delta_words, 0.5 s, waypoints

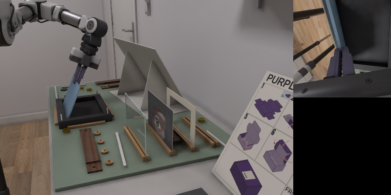R -287 308 1145, -42 90 -12, 85 44 28, 4. Base. Camera 456, -1 32 95, 100 4 0

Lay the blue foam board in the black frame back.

R away 1 tipaway 0 open 43 B501499500
